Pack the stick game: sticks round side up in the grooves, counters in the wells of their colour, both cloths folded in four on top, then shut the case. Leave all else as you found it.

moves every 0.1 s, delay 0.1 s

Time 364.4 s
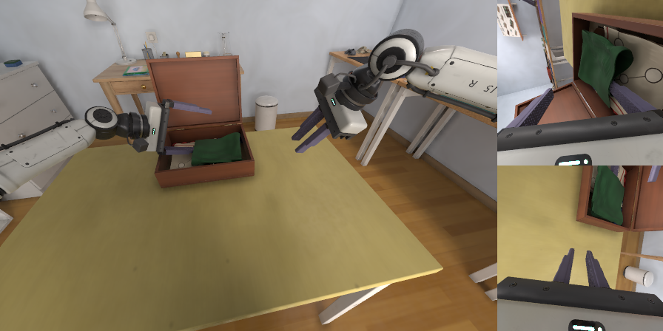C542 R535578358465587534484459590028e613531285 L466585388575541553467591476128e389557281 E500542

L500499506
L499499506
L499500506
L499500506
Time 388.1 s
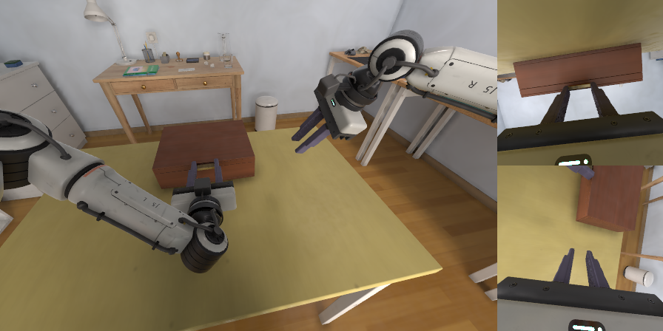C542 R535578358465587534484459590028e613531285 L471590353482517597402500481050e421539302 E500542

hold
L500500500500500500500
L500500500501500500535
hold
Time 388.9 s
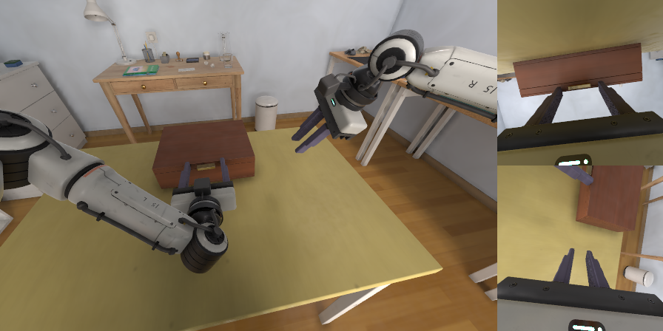C542 R535578358465587534484459590028e613531285 L471590353482517597402500481085e421539302 E500542

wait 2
L501501498498500500500
L501502495497500500500
L501500491495500499500
L502497488493500499500
L502495486491501498500
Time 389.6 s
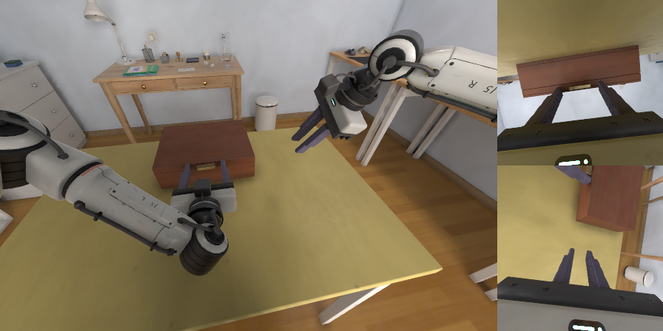C542 R535578358465587534484459590028e613531284 L472590350482523596402500481085e420538302 E500542

L500494484489500498500
L497493486488500498500
L494493489487500498500
L493494491486500497500
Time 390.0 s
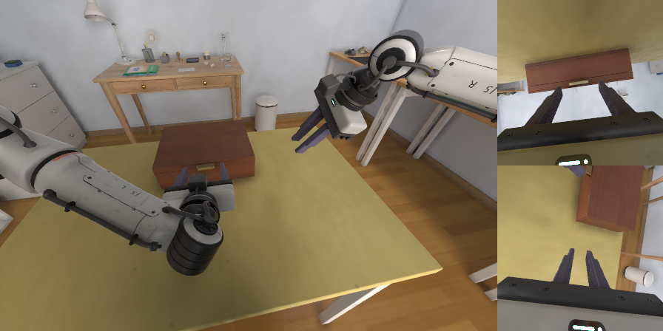C542 R535578358465587534484459590028e613531285 L472588345483537592402500482085e416534300 E500542

L493494491486499497500
L492494490487500498500
L492494490487500498500
L492493490487500497500
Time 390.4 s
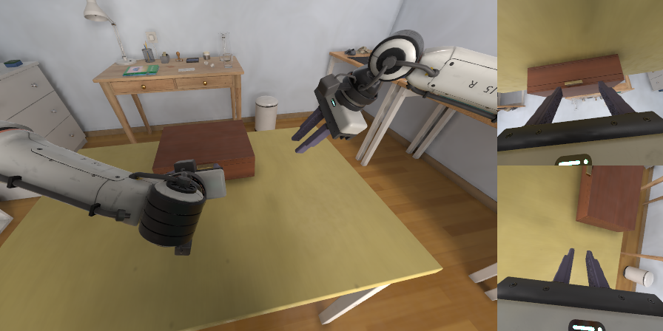C542 R535578358465587534484459590028e613531284 L468585340485555582402499482085e407529295 E500542

L493493490486500497500
L493493490486500498500
L493493490486500498500
L493493489487500497500
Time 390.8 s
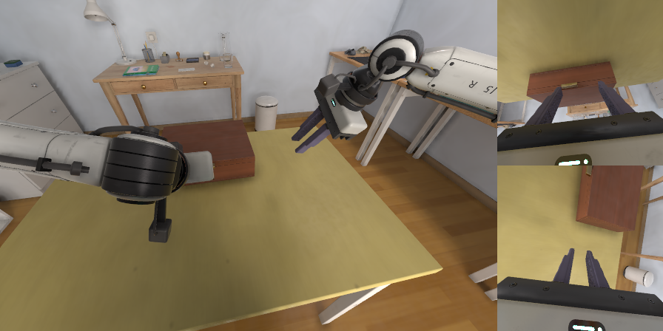C542 R535578358465587534484459590028e613531285 L465582336487572569402500482085e399525290 E500542

L492493489487499497500
L493493490487499498500
L494494490488500498500
L495495492490500498500
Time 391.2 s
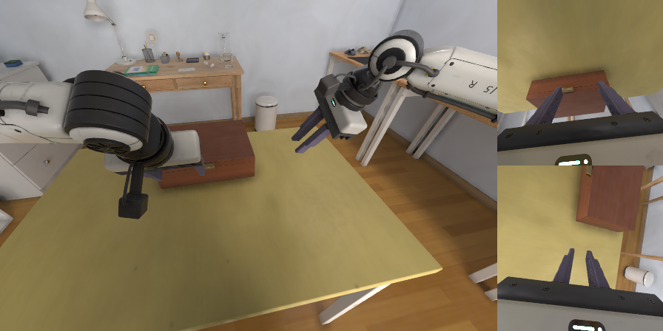C542 R535578358465587534484459590028e613531285 L462579331490584553402500482085e394523286 E500542

L496495494492500498500
L497497496495500499500
L498498497497500500500
hold
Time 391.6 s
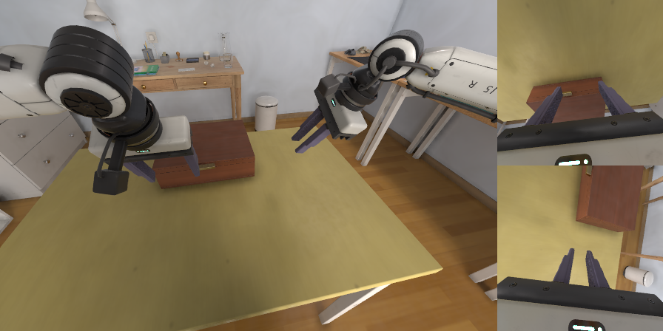C542 R535578358465587534484459590028e613531285 L460577328493591542402500482085e392522284 E500542

hold
hold
hold
hold
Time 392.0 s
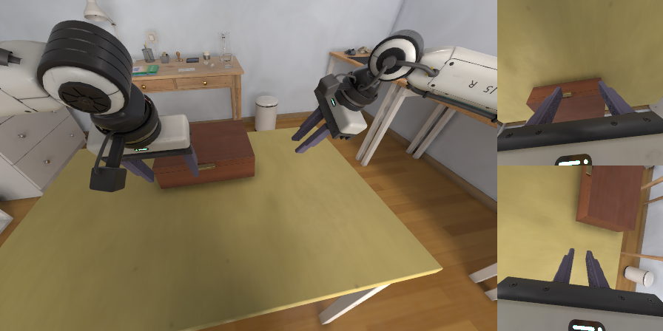C542 R535578358465587534484459590028e613531285 L460576328492591541402500482085e392522284 E500542

hold
hold
hold
hold
